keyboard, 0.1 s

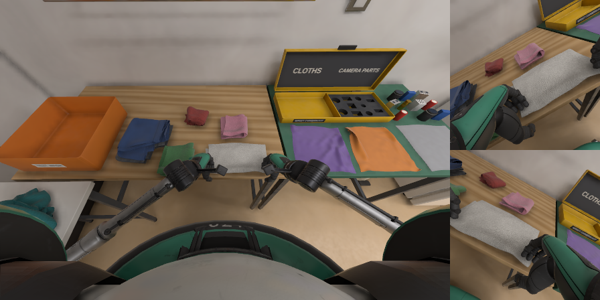R 159 537 241, -21 98 -6, 0 6 100, 37, tips 15 21 124, 21 72 125, 4 73 126, -12 73 122, -27 75 109. L -57 538 244, 20 98 -5, -1 -5 -100, 37, tips 15 -21 124, 21 -73 125, 4 -73 125, -12 -73 121, -27 -75 109. Base. Head 0 54. Camera 571, 0 84 54, 100 0 0

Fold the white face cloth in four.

R> r5 s1 i1 L> a1 r5 s1
